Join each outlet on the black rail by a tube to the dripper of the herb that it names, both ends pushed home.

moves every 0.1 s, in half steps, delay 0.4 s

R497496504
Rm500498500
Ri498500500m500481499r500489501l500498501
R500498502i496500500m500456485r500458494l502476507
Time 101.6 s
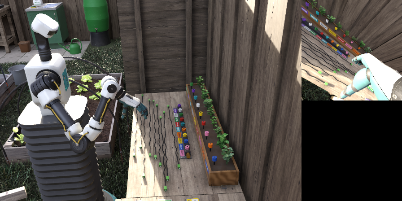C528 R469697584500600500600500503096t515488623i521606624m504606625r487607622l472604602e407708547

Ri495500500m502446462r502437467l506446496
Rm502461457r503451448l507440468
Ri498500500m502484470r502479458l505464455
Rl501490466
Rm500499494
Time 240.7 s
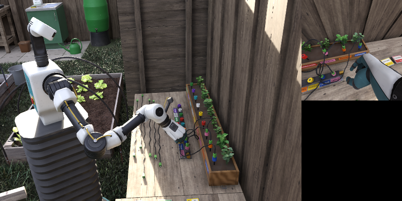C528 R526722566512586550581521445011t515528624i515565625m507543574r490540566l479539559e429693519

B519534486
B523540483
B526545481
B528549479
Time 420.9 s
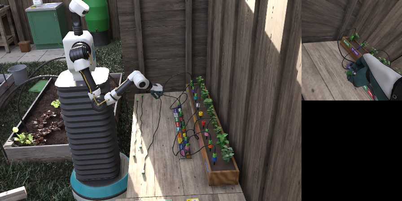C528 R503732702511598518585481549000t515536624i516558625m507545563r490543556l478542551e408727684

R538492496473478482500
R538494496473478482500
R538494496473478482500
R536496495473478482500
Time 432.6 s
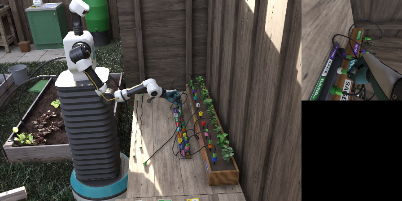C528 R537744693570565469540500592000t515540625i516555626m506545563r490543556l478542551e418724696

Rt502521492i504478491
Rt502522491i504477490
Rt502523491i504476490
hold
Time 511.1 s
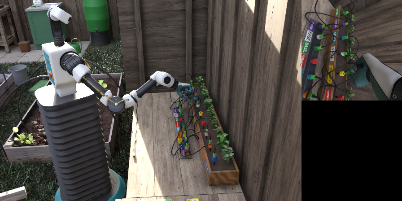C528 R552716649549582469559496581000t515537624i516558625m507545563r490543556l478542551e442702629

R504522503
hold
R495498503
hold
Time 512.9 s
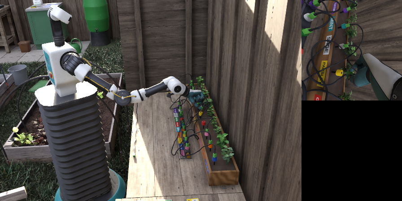C528 R565727648553579468558494581000t515537624i516558625m507545563r490543556l478542551e448700639

R496508499507494493500
R494512499506490491500
R492516500499502484500
R491520504494516478500
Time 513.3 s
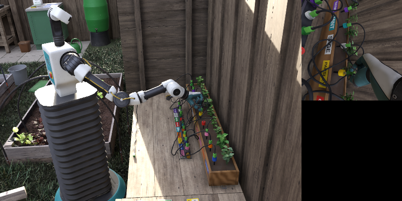C528 R565729648555578470558490581000t515537624i516558625m507545563r490543556l478542551e447701638

R490522508493520476500
R491524506490516478500
R493524503495504485500t507524490
R496522499499494494500
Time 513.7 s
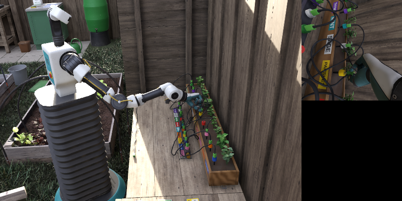C528 R564729648564571470557483580000t513537623i516559625m507545563r490543556l478542551e442705636

R499518496500492500500t510524490i505474488
hold
hold
hold
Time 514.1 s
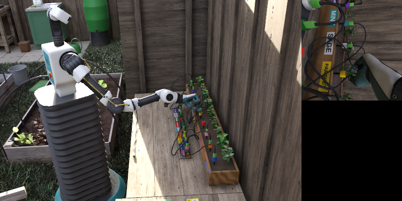C528 R563730649571562465558478578000t511538623i516559625m507545563r490543556l478542551e438710636

R498508500t505512496i502486495
R498500502t500501500i500499500
R500498502t500498500i500502500
Rt500497500i500503500
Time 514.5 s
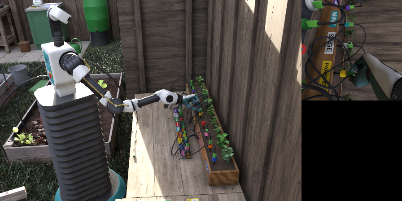C528 R563730648572561466556478580000t511538623i516559625m507545563r490543556l478542551e438710636

R500492502495500503500
R499482504490500508500
R503474505485500511500t501498500i500499500m500500502r500499502l500499501
R505472503481500514500i500499500
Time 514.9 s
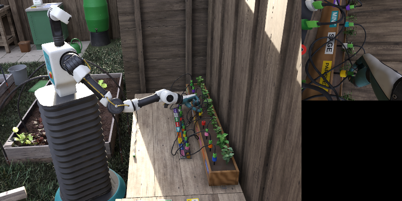C528 R564731648570562466557479579003t511535623i516561625m507545563r490543556l478542551e438710636

R505476503481500514500t501499500l500500501
R504478503483500511500m500499501r500500501l501500501
R500486500491500506500t502499501i500501500m500501503r500500503l501498503
Rm500499506r500500504l501499503
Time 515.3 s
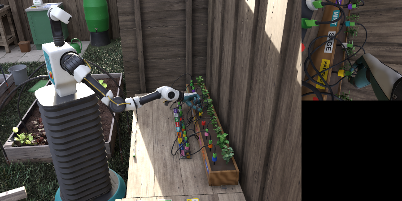C528 R564728648566564460558491581006t512533623i516562625m507545564r490542557l478541552e441707639

Rt502499501m499500505r500498506
Rm499501504l500500502
Rt501499500m500500502r500498503
Rt501506500i500495500m500499504r500500502l501499504
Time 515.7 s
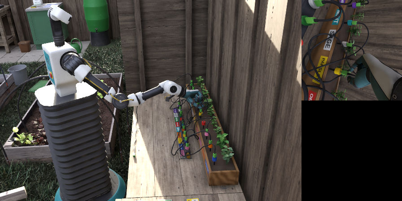C528 R565725648562564455558500581007t513532624i516563625m507544567r490542560l478540554e444705642

Rt501505500
Rt500505500i500495500
R496496499t500505500i501495500l500500501
Rt500505500i501495500
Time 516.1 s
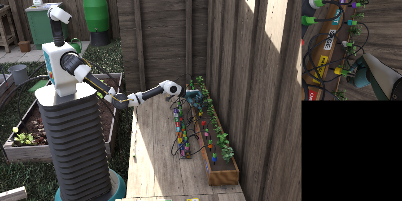C528 R565725648562564455558500581006t515532624i516562626m506544572r490540565l478539557e444705642

Rt500503500i500494500
Rt501506498i501493498
R496498501t502516495i503485495m500500497r500500498l500500498
R494502501t502523491i504478490r500500497l501500497
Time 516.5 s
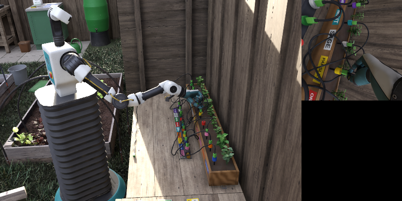C528 R565725648563564456558500581000t515537625i516557626m506543574r490540566l479539559e444705642

R492508500t502524491i503477490m500500497r500500497
R490512498i503477490m500500497r500500497l501501497
Rm500500497r500500497
Rm500500497r500500497l500500498
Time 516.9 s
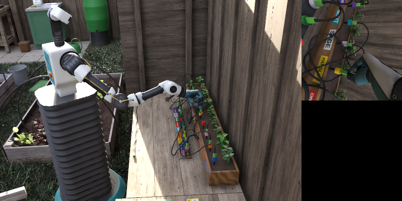C528 R565725648563564456558500581000t515539625i517555626m506543572r490540564l479539558e444705642

Rm500500497r500500497l500500498
hold
R496510499m500500497r500501497l500501498
R495518497
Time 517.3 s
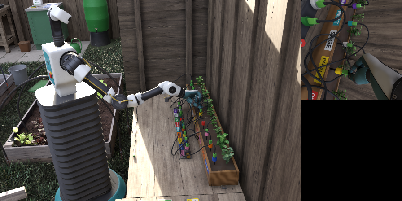C528 R564726648563563456558499581000t513540625i516556626m506543568r490540561l479540555e443706641

R491530496
R489540494m500501498r500501499l500501499
R489548492
R490552490
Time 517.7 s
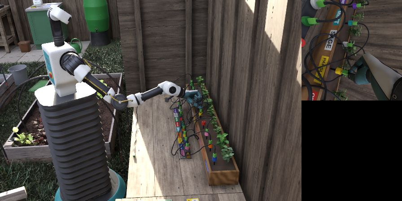C528 R564726648564563456558499582000t513540624i516556626m506544565r490541557l478541552e443706641

R492554488r499501499
R492554488
R494550491
hold
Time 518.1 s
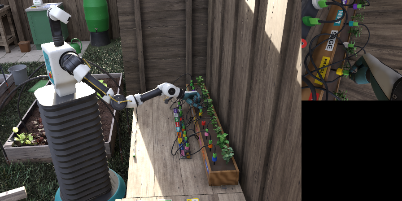C528 R564727649566562456557497582000t510543624i516558627m506545563r490542556l478542551e442707641

hold
R497530493
R499512494
R501502494
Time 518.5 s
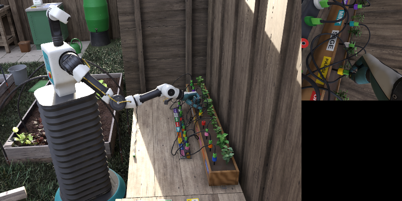C528 R563728648566561457557496582000t510543624i516558627m506545563r489542556l478542551e442707640

R499492496
R498484498
R498480500
R496480499
R496482499
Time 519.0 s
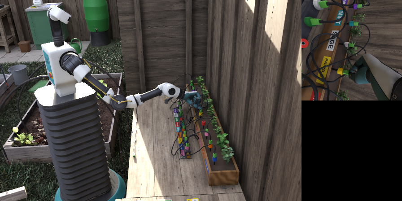C528 R564727648564564456558498582000t512542624i516558627m506545563r489542556l478542551e443706640

hold
hold
hold
R498492502t502518493i504478491m500500501r500500501
